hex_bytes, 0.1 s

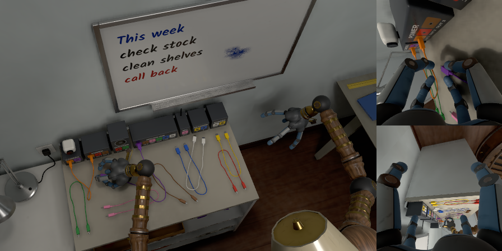R 531 1660 870, -50 86 -6, -52 -35 -77, 195, tips 0 -110 179, 109 0 179, 0 109 179, -109 0 179. L -346 1721 643, -78 61 12, 54 56 63, 42, tips 0 31 179, 30 0 179, 0 -30 179, -31 0 179. Base. Camera 1755, 4 88 47, 100 -4 0

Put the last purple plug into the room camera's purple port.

8047FF7FD8008008000008008008008008008008008008008008008007F9801804800800800C9C8007F17FF7EC80080080080D8008178097FA800800800
